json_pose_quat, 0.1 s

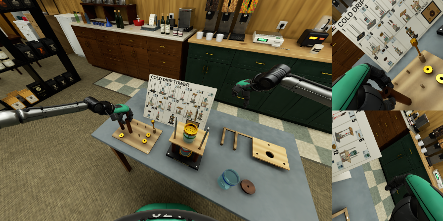R 559 -368 1001, 4 -26 -96, 99 14 1, 70, tips 15 4 124, 24 89 126, 7 89 125, -10 40 66, -21 39 59. L 535 225 862, 0 0 -100, -80 60 0, 15, tips 15 -32 124, 24 -63 125, 6 -62 124, -10 -40 63, -21 -40 57. Base. Head 0 43. Camera 103 0 1390, 70 0 -72, 0 -100 0
{"right": {"position": [0.559, -0.368, 1.001], "rotation": [0.104, 0.650, 0.748, -0.085], "gripper": 0.070, "thumb": [0.015, 0.004, 0.124], "index": [0.024, 0.089, 0.126], "middle": [0.007, 0.089, 0.125], "ring": [-0.010, 0.040, 0.066], "little": [-0.021, 0.039, 0.059]}, "left": {"position": [0.535, 0.225, 0.862], "rotation": [0.001, 0.450, -0.893, -0.002], "gripper": 0.015, "thumb": [0.015, -0.032, 0.124], "index": [0.024, -0.063, 0.125], "middle": [0.006, -0.062, 0.124], "ring": [-0.010, -0.040, 0.063], "little": [-0.021, -0.040, 0.057]}, "base": [0.000, 0.000, 0.000], "head": [0.002, 0.752]}

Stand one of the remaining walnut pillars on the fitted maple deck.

{"right": {"index": [0.024, 0.089, 0.125], "middle": [0.007, 0.090, 0.125]}, "left": {"position": [0.535, 0.225, 0.877], "gripper": 0.000, "thumb": [0.015, -0.035, 0.124], "index": [0.024, -0.059, 0.125], "middle": [0.006, -0.058, 0.125], "ring": [-0.010, -0.040, 0.060], "little": [-0.021, -0.040, 0.055]}, "head": [-0.001, 0.750]}
